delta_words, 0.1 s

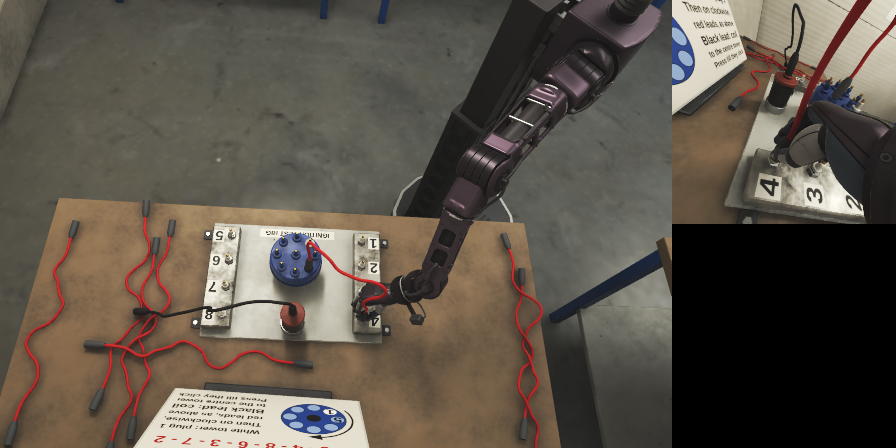R 165 1165 330, -17 94 -30, -96 -9 27, 8, tips 12 29 105, 18 48 106, 3 52 108, -8 33 56, -18 33 50. Base. Camera 2069, 7 90 44, 100 -8 0

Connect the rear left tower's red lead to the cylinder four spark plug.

R left 2 up 2 away 1 tipaway 0 close 8t502532485i499490497m501487494r500500499l500500500 B500500500
